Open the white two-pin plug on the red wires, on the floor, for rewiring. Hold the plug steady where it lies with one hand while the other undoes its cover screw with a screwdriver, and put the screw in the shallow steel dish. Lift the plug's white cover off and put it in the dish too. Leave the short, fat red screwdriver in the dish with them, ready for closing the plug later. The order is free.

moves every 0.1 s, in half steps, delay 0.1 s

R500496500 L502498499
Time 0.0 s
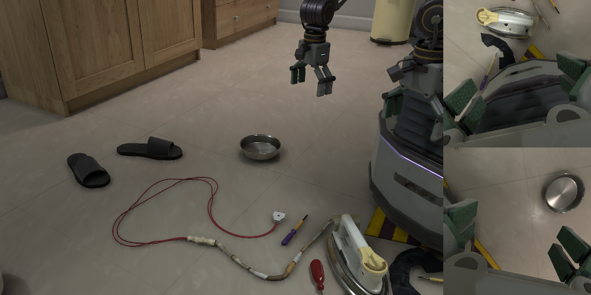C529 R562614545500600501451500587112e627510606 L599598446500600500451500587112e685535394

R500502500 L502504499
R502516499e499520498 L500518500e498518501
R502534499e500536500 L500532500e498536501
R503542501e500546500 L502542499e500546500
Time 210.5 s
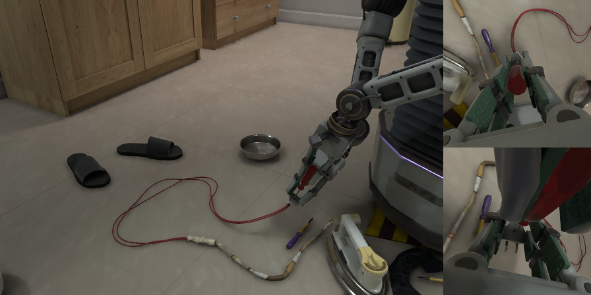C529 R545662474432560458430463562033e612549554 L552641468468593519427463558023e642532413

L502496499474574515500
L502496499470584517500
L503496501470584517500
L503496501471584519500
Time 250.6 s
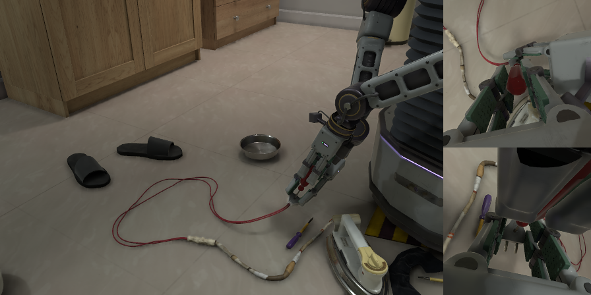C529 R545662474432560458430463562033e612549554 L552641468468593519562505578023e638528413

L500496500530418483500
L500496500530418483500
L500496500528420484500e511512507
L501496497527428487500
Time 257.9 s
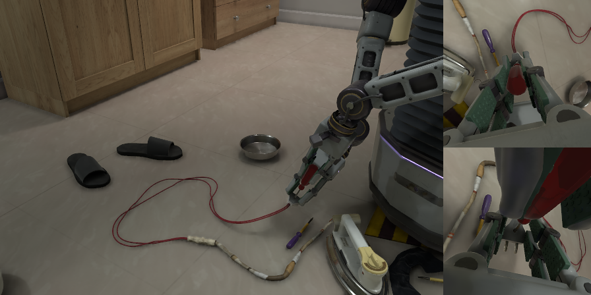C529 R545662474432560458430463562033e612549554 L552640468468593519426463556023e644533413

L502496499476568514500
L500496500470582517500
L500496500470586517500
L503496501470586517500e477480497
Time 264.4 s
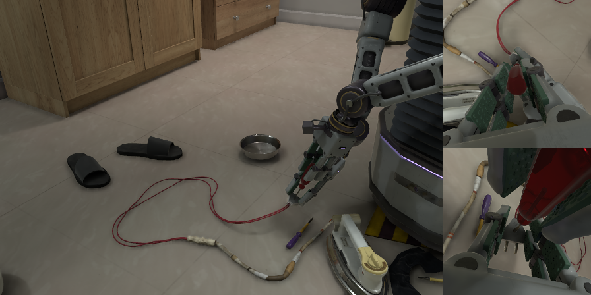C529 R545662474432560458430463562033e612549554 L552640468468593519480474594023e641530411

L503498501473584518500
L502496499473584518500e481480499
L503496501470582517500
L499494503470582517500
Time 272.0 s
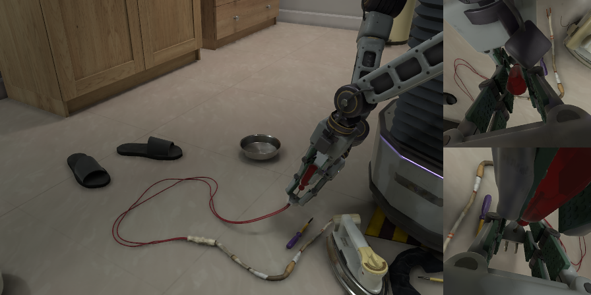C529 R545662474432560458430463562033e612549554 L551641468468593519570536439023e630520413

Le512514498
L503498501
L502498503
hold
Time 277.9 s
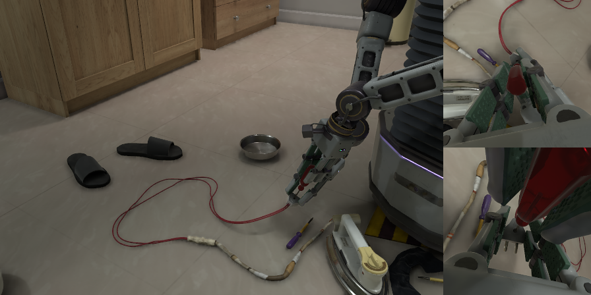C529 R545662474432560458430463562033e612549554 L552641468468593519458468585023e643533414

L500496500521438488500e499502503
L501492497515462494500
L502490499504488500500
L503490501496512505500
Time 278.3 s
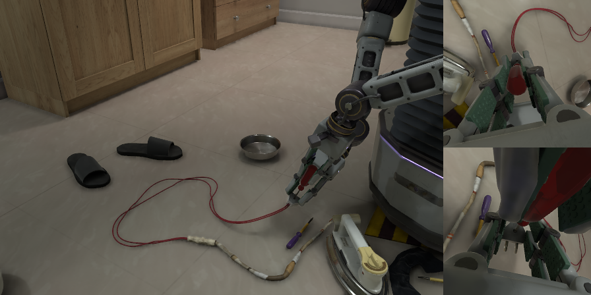C529 R545662474432559458430463562033e612549554 L551641468468593519425463555023e643532414

L503492498489532509500
L502494499481556511500
L502496499474576515500e477480497
L501496502470586517500
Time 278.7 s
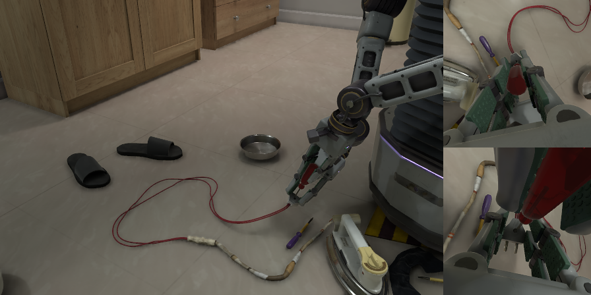C529 R545662474432560458430463562033e612549554 L552640468467593519442464573023e642531412

L503498501469586518500
L503496501470586517500
L503496501470584517500e479480496
L502496499471584519500
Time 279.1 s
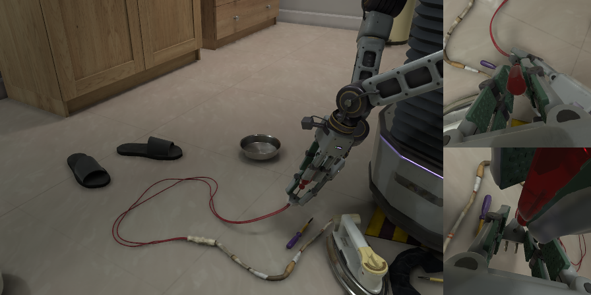C529 R545662474432560458430463562033e612549554 L552640468468593519495478597023e638527411

L502498499473584518500
L502496499472582516500
L503496501470582517500e482480505
L503496501470582517500
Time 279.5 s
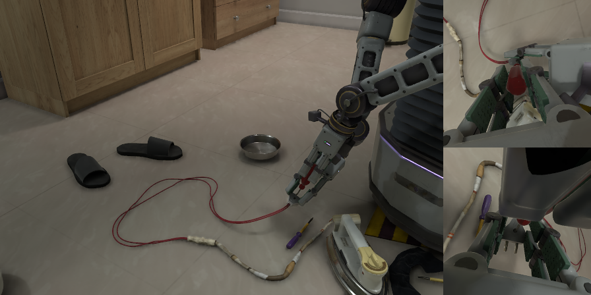C529 R545662474432560458430463562033e612549554 L552640468468593519555502583023e635524410

L500496500470582517500
L502496499473582518500
L502496496473584518500e486486503
L501496497472584516500
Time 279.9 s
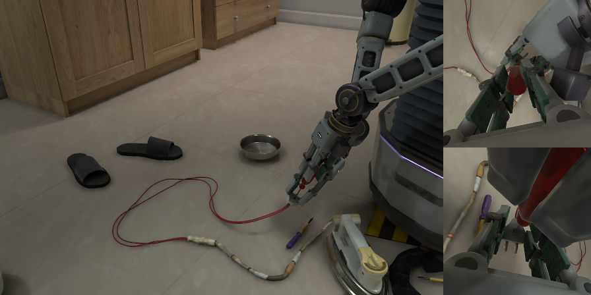C529 R545662474432560458430463562033e612549554 L552640468468593519593527526023e631520411

L501496502470582517500
L503498501473580518500e487486510
L502498499477568516500e494494506
L496498498483550510500e506508503
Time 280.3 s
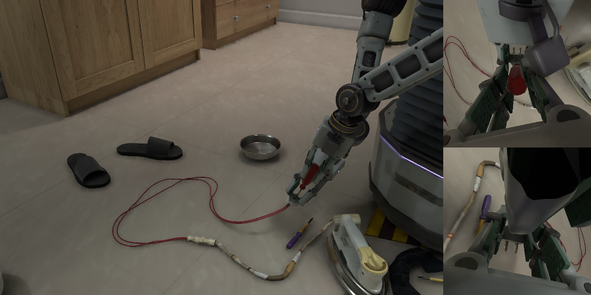C529 R545662474432560458430463562033e612549554 L552640468468593519585537462023e628517412

L501500502490530506500e513520502
L500500500
L501500502499502503500e511514503
Le510514501
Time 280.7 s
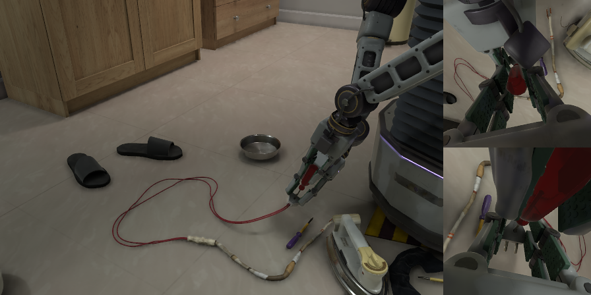C529 R545662474432560458430463562033e612549554 L552640468468593519571536439023e630519413

L503498501
L504496502e507510500
Le508510502
L505498504
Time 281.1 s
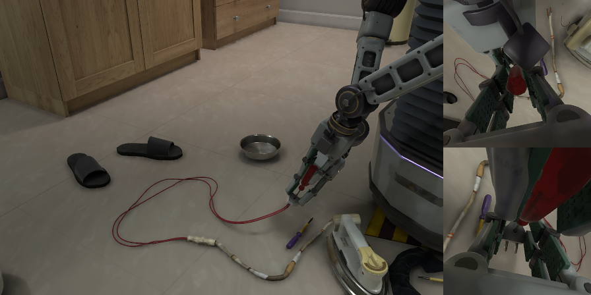C529 R545662474432560458430463562033e612549554 L552641468468593518570537439023e632521412

hold
L501498502
L500496500
L499496498
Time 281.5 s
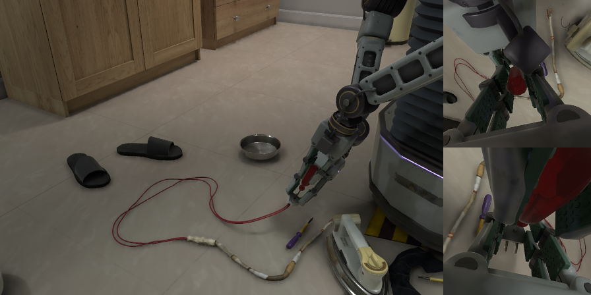C529 R545662474432560458430463562033e612549554 L552641469467593518570537439023e632521413

hold
hold
L500496500502496499500
L500496500512466493500
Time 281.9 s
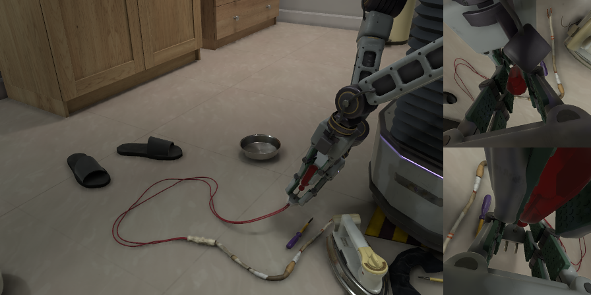C529 R545662474432560458430463562033e612549554 L552641468468593519571537439023e632521413

L500496500523434487500
L502498499528420484500
L502498499530418483500
L502498499530416483500e512514500
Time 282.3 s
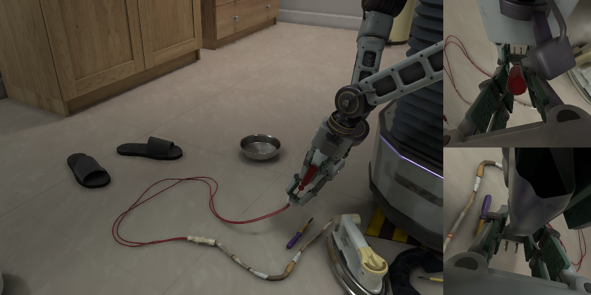C529 R545662474432560458430463561033e612549554 L552641469468593518588537469023e634524413

L500496500530416483500
L500496500530418483500
L500496500530418483500
L500496500530416483500
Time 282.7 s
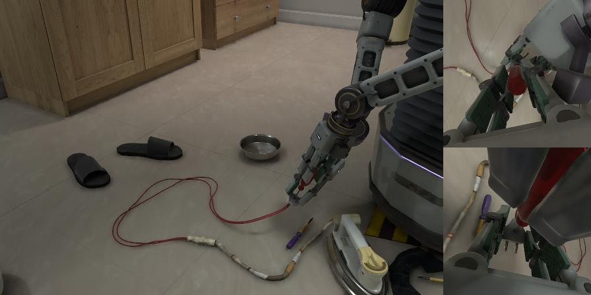C529 R545662474432560458430463561033e612549554 L551641468468593519588522542023e637527412

L500496500530416483500e511512507
L500496500530418483500
L499496498530418483500
L500496500526424485500
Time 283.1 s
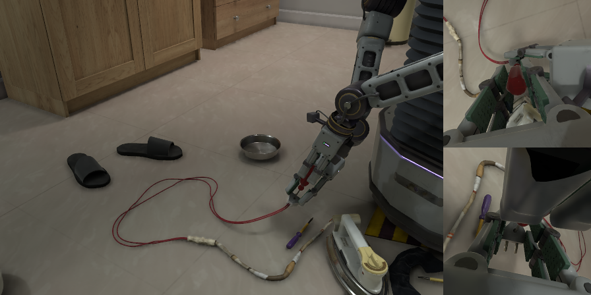C529 R545662474432560458430463562033e612549554 L551641468468593519554501584023e640530413

L502496499525430488500e506510503
L500498500525434488500e500502500
L498496501523434487500
L498496501523434487500e500502504
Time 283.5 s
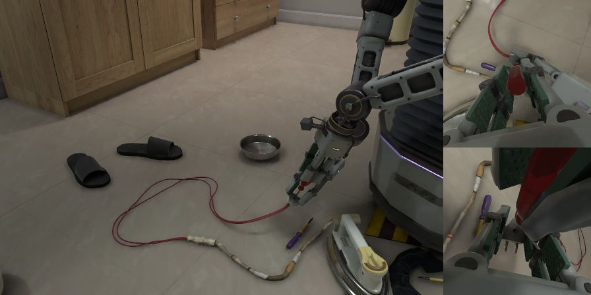C529 R545662474432560458430463562033e612549554 L552641468468593520494477597023e643532414

L501496502524434489500e497498499
L500496500524434489500e497496499
L498496501523432487500
L499496498523438487500e501500502
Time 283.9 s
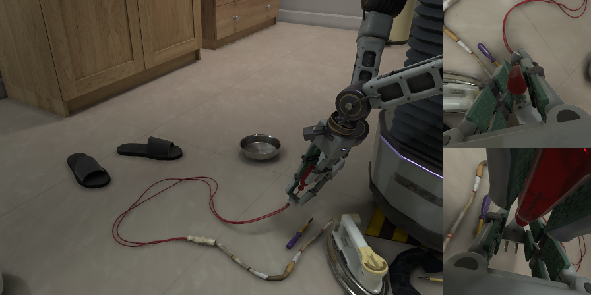C529 R545662474432560458430463562033e612549554 L552641468468593519447466577023e643532414

L502494499515460494500
L502490499504488500500
L503488501496514505500
L503492498489534509500
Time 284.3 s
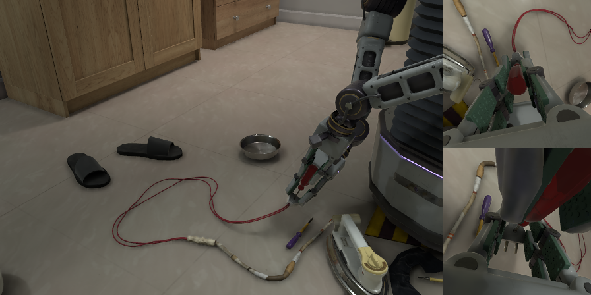C529 R545662474432560458430463561033e612549554 L551640468468593519425463554023e643532414

L503496498482556513500e485486490
L502496499474576515500
L500496500470584517500
L503496501470586517500
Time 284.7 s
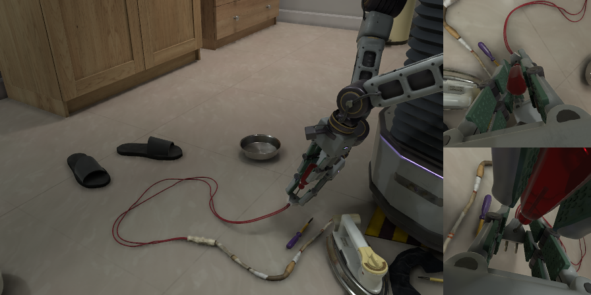C529 R545662474432560458430463562033e612549554 L552640468468593519455467583023e641530411

L502496499470586517500e480480498
L503496501471584519500
L503498501471584519500
L503496501470582517500
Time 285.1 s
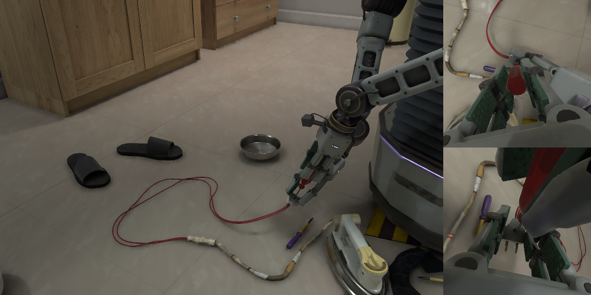C529 R545662474432560458430463562033e612549554 L552640468468593519519486597023e637526410

L503496501470582517500e480480505
L500496500472582516500
L499496498472584516500
L500496500472584516500
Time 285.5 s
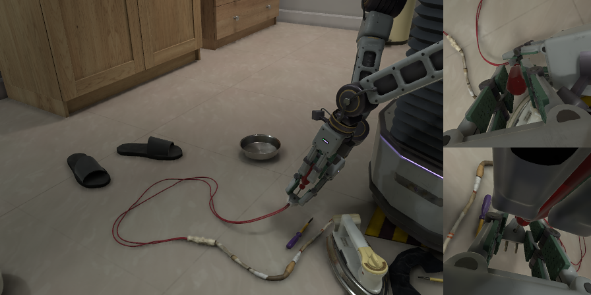C529 R545662474432560458430463562033e612549554 L552640468468593519572511568023e633522411

L504496500471582519500e484484504
L504496500471582519500
L503498498473582518500
L500496500472582516500
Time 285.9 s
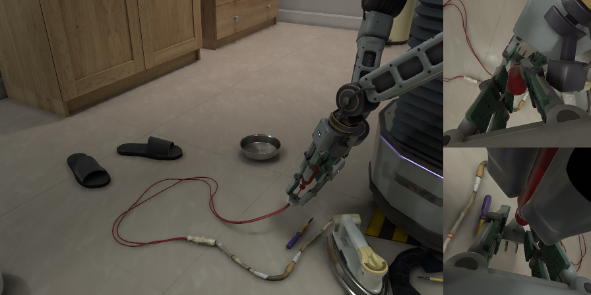C529 R545662474432560458430463562033e612549554 L552640468468593519595531510023e630519411

L500496500472580516500e487486510
L500498500477568516500
L498500497484552512500e507510500
L500500500490532506500e516520500
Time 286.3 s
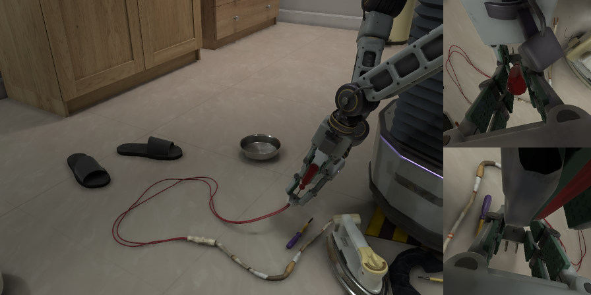C529 R545662474432560458430463562033e612549554 L552640468468593519582537457023e628516413

L500500500495512503500
Le510512501
L501498502
L504498502e509512499
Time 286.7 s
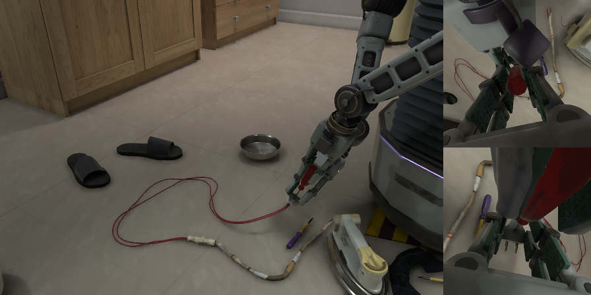C529 R545662474432560458430463562033e612549554 L551640468468593519570537439023e630519413

Le509512499
L504498502
L505498504
L504498502
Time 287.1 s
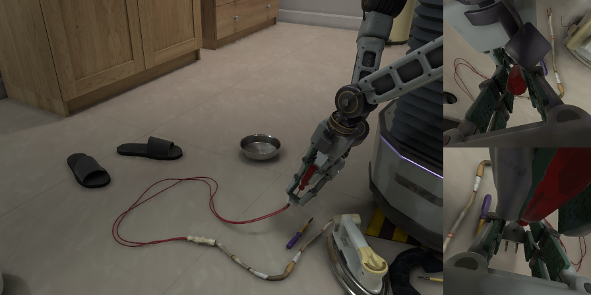C529 R545662474432560458430463562033e612549554 L552641468468593518571537439023e632521412

hold
L500496500
L499496498
hold
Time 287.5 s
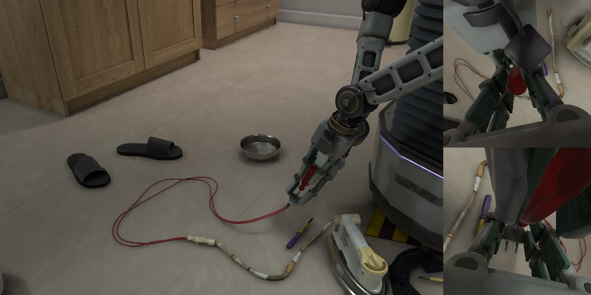C529 R545662474432560458430463562033e612549554 L552641469468593518571537439023e632521412

hold
L500498500502494499500
L499498498512466493500
L499496498523436487500
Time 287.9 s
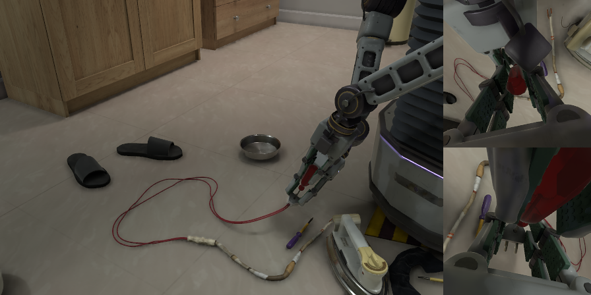C529 R545662474432560458430463562033e612549554 L552641468468593519572537441023e632521412

L502496499528420484500
L501496502528416484500
L500496500530416483500
L500496500530416483500e514512504
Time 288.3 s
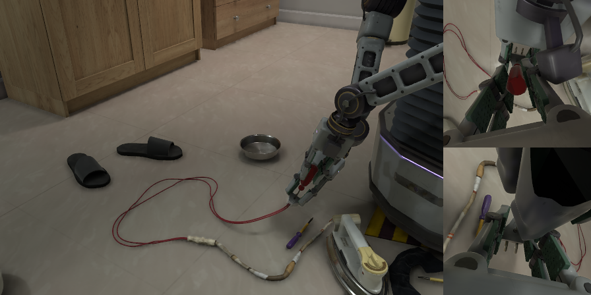C529 R545662474432560458430463562033e612549554 L552641468468593518594533494023e635525412

L499496498530416483500
L500496500528418484500
L502498499529418486500
L502498499529418486500
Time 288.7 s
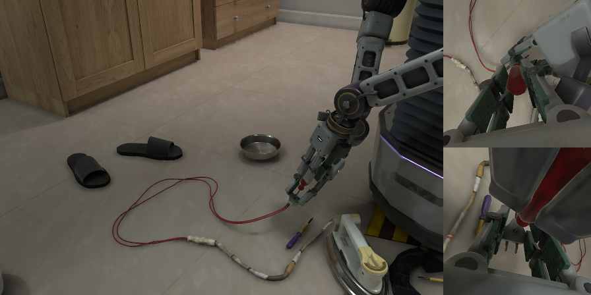C529 R545662474432560458430463562033e612549554 L551641468469593519585519550023e638528413

L499496498530416483500e511512507
L499496498530418483500
L500496500526424485500
L500496500524430486500e508508507
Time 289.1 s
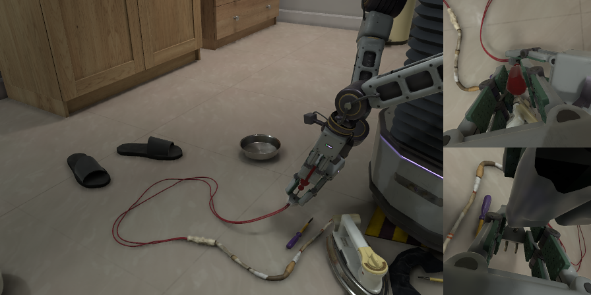C529 R545662474432560458430463562033e612549554 L551641468468593519533492594023e641531413

L498496501523432487500
L497496499523434487500e499500503
L502498499524434489500e496500498
L501496497524434489500
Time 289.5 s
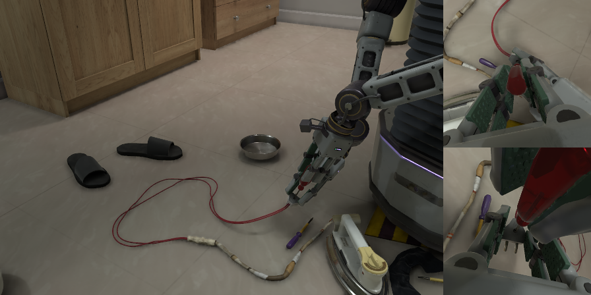C529 R545662474432560458430463562033e612549554 L551641468469593519481474595023e643532414

L500496500523432487500e500500504
L498496501523432487500e493496504
L498496501521438488500e496496500
L502492499513462495500
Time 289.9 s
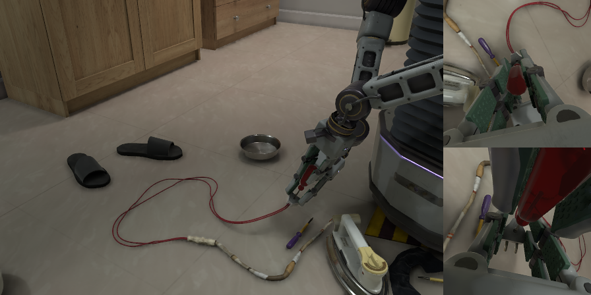C529 R545662474431560458430463562033e612549554 L551641468468593519436464568023e643532414

L502490499504488500500
L503490498496514505500
L503492498488534507500
L502496499481556511500
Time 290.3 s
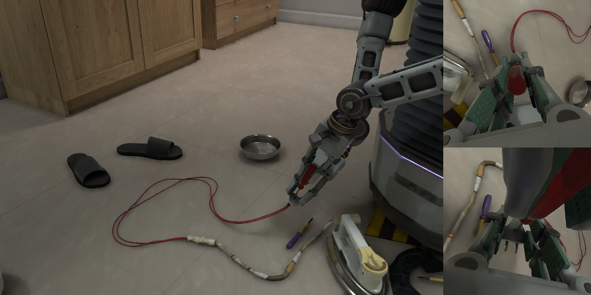C529 R546662474432560458430463562033e612549554 L551640468467593519426462555023e643532412

L501496502474576515500e477480497
L501496502470584517500
L502496499470586517500
L503496501470586517500
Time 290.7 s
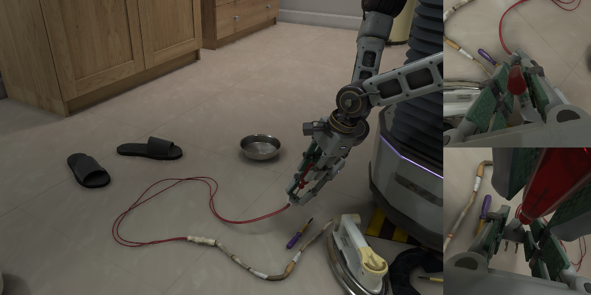C529 R545662474432560458430463562033e612549554 L552640468468593519470471591023e639529411

L503496501471584519500e481480499
L503496501473582518500
L500496500472582516500
L503498501470584517500
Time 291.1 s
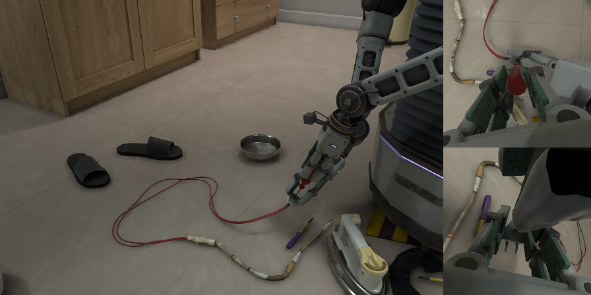C529 R545662474432560458430463562033e612549554 L552640468468593519534492594023e636525410

L502496499471584519500e482482501
L504496500471582519500
L500496500470582517500
L501496502472582516500
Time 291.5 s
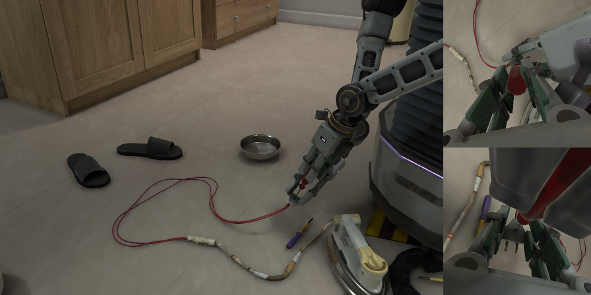C529 R545662474432560458430463562033e612549554 L552640468468593519581517556023e632521410

L502496499472582516500e485482506
L503498498471584519500
L502496499471584519500
L502496499472582516500
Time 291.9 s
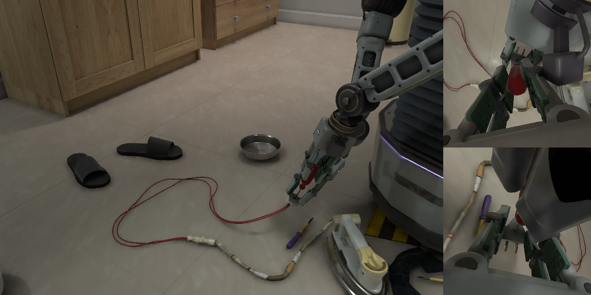C529 R545662474432560458430463562033e612549554 L552640468468593519594534493023e629518412

L500496500476568514500
L497498499483550510500e507510505
L500500500491530508500
L502502499e513516502
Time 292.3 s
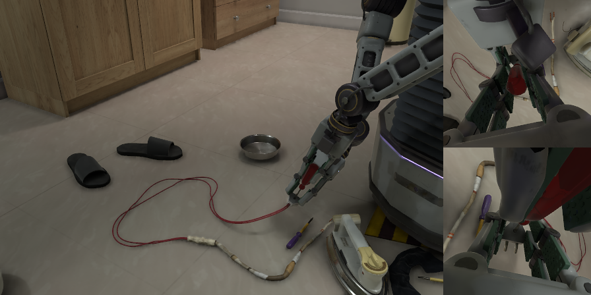C529 R545662474432560458430463562033e612549554 L552640468468593519576537447023e629517413

Le511516503
L503498501
L503498501e507512500
L504498502e509514499
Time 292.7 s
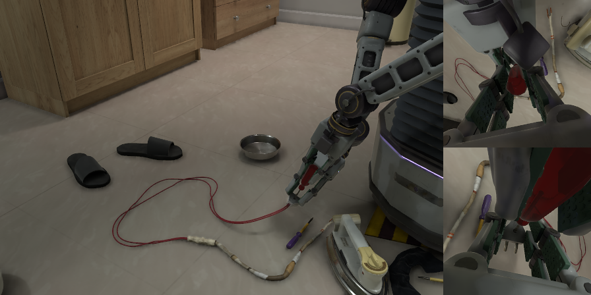C529 R545662474432560458430463562033e612549554 L552640468468593519570537439023e631520412

Le505512501
L502496503
L502496503
L501498502
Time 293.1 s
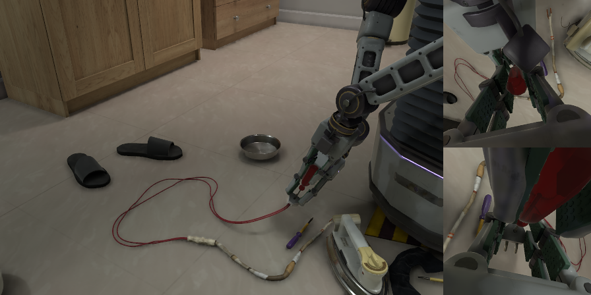C529 R545662474432560458430463562033e612549554 L552641468467593519570537439023e632521412

L500498500
L499496498
L499496498
hold
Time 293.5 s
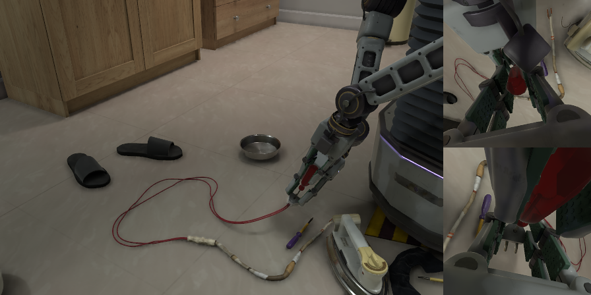C529 R545662474432560458430463562033e612549554 L552641468468593519571537439023e632521412

hold
L500496500512466493500
L499496498524432486500
L502498499528418484500
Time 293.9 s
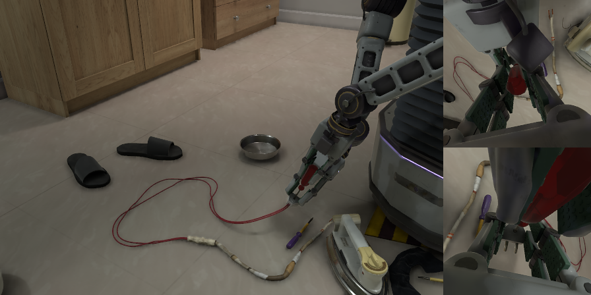C529 R545662474432560458430463562033e612549554 L551641468468593519577537448023e633522412

L502498499530416483500
L502498499530416483500e511512503
L500496500530416483500
L498496501527418482500
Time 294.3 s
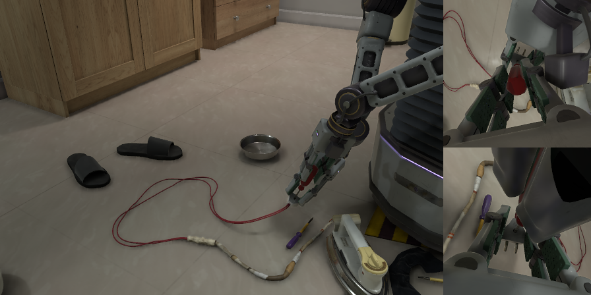C529 R545662474432560458430463561033e612549554 L552641468468593519595531511023e636525412

L500496500529418481500
L500496500530416483500
L502498499531416485500
L500496500528418484500e512514505
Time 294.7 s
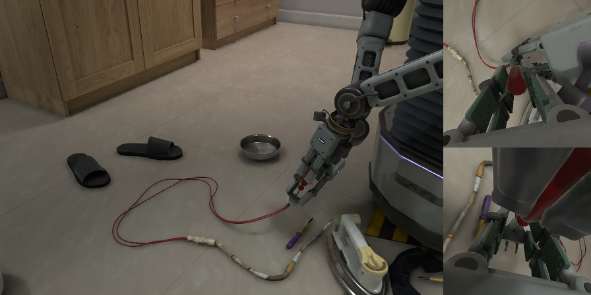C529 R545662474432560458430463562033e612549554 L551641468468593519571510569023e639529413

L500496500528418484500
L500496500526424485500
L502496499525430488500e511510507
L499496498525432488500e503502505
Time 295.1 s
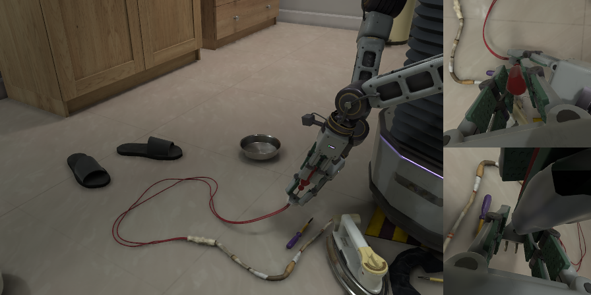C529 R545662474432560458430463562033e612549554 L552641468468593519520487597023e642532414

L498496501523434487500e498498504
L500496500523434487500
L500496500523434487500e501502502
L500496500524434489500e497498499
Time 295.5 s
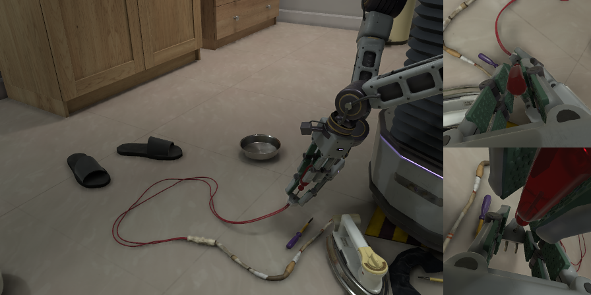C529 R545662474432560458430463562033e612549554 L551641468468593519469471591023e643533414

L499496498523434487500e496496500
L500496500521438488500
L502492499514460492500
L503492498504488500500
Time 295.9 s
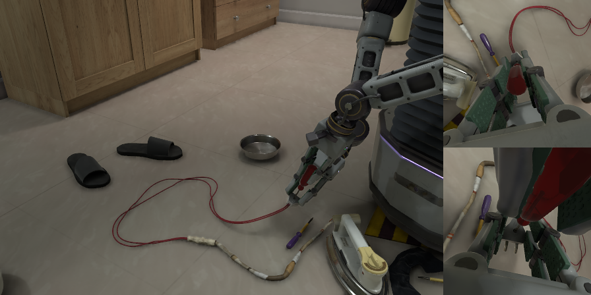C529 R545662474432560458430463562033e612549554 L551641468468593519428463559023e643533414

L502492496496514505500
L502492499488532507500
L502494499479556512500
L504496502472576516500
